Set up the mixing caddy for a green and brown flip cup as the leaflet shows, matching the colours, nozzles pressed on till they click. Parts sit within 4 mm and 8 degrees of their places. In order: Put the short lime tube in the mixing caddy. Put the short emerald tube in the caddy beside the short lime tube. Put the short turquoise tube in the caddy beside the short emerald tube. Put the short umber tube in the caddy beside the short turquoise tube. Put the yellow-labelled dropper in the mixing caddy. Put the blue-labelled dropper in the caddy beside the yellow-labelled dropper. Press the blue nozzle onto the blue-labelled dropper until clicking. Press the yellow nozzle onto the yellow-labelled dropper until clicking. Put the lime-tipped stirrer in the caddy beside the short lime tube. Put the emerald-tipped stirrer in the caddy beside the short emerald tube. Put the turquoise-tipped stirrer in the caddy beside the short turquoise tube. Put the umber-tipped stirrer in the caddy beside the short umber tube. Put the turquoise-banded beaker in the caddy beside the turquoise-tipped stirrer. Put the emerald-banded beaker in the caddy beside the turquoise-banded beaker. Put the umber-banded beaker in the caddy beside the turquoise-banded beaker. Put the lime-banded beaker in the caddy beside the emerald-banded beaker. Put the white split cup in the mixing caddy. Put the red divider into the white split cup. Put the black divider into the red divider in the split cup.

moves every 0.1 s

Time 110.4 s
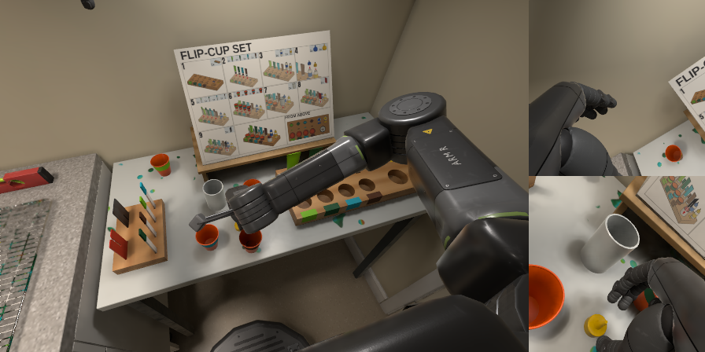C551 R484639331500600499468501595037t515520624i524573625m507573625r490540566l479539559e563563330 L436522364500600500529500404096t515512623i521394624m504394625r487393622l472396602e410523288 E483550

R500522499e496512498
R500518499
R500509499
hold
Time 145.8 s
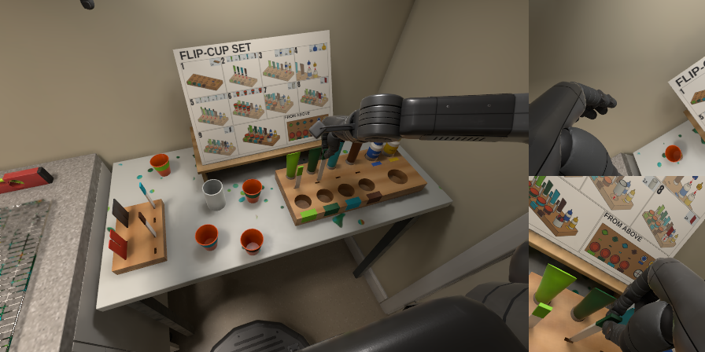C551 R541608362499600507483493598000t515538624i517552625m507545563r490543556l478542551e615539302 L435522364500600500529500404096t515512623i521394624m504394625r487393622l472396602e410523288 E483550

hold
hold
R499501499
R499503500
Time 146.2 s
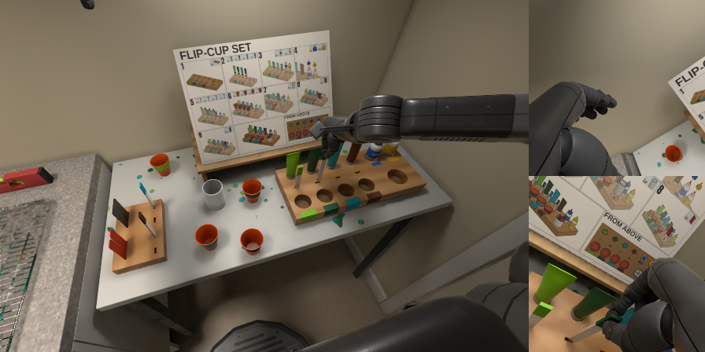C551 R541608362499600507483493598000t515538624i517552625m507545563r490543556l478542551e615539302 L435522364500600500529500404096t515512623i521394624m504394625r487393622l472396602e410523288 E483550

R498505499
R499505499
hold
hold
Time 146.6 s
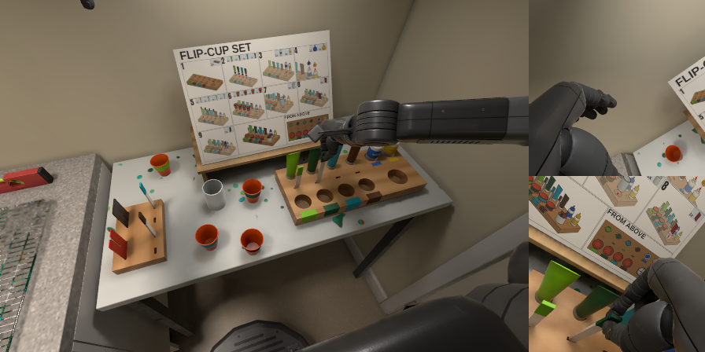C551 R541610363499600507483493598000t515538624i517552625m507545563r490543556l478542551e615540303 L435522364500600500529500404096t515512623i521394624m504394625r487393622l472396602e410523288 E483550

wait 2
R499499499
R499500499
R499501499
R499503499
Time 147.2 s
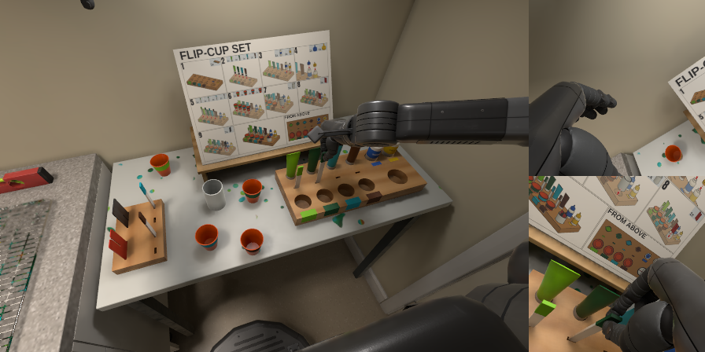C551 R541611363499600507483493598000t515538624i517552625m507545563r490543556l478542551e615540303 L435522364500600500529500404096t515512623i521394624m504394625r487393622l472396602e410523288 E483550

R499504499
hold
hold
hold
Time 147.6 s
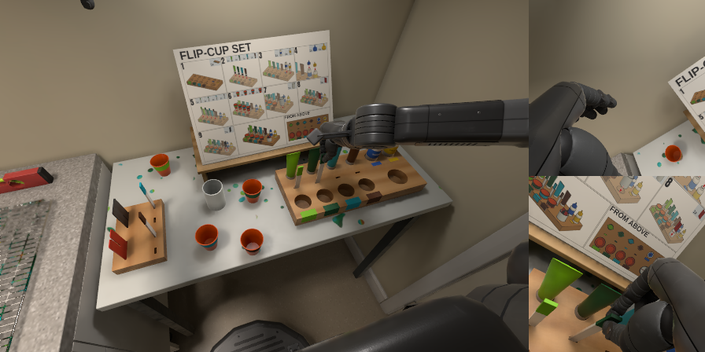C551 R541612363499600507483493598000t515538624i517552625m507545563r490543556l478542551e614540303 L435522364500600500529500404096t515512623i521394624m504394625r487393622l472396602e410523288 E483550

R499505498500499500500
R499511498500497500500
R500515498500497500500
R500513499500497500500t502508497i501493497e500508501
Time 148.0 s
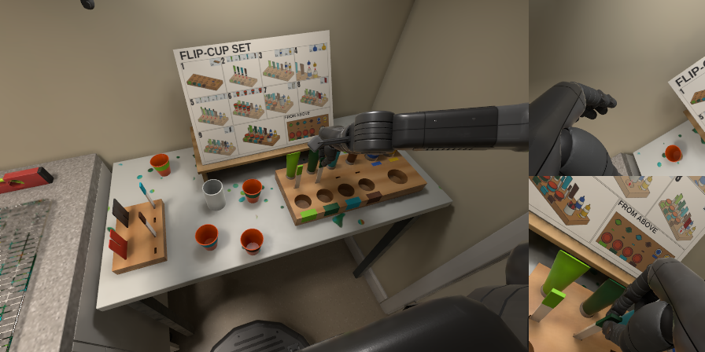C551 R541617363499600507480493598000t515538624i517552625m507545563r490543556l478542551e614542304 L435522364500600500529500404096t515512623i521394624m504394625r487393622l472396602e410523288 E483550

R500508498t500503499i500498499e501508500
Rt500499500i500501500
Rt500498500i500501500
R499499499t500498500i500501500
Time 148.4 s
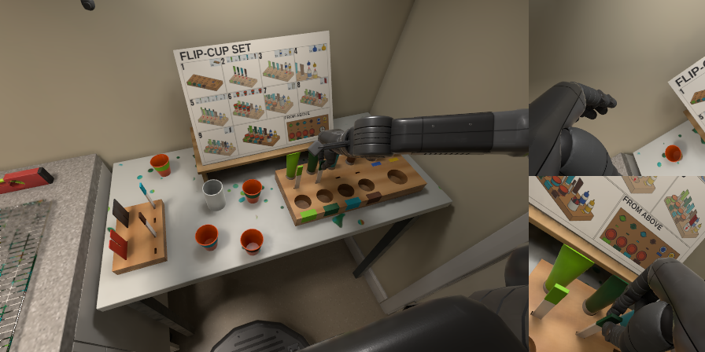C551 R541618362498600506479493597000t515536624i517553625m507545563r490543556l478542551e614544304 L435523364500600500529500404096t515512623i521394624m504394625r487393622l472396602e410523288 E483550

Rt500498500i500502500
Rt500495500i499506500m500500502r500499501l500499501
Ri499507500m500500504r500499502l500500503
Rt500498500m500499504r500498506l500499503
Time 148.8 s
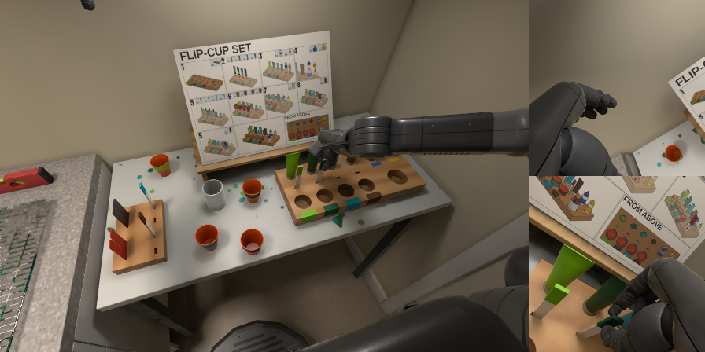C551 R541619363498600506479493597005t515532624i516559625m507545566r490542558l478541553e614544304 L435523364500600500529500404096t515512623i521394624m504394625r487393622l472396602e410523288 E483550

Rm500499507r500499504l501497504
R499497499r500499506l501498504
R499489499500502500500m500501503r500499505l501500502
R499479499m500500502r500499503l501500502
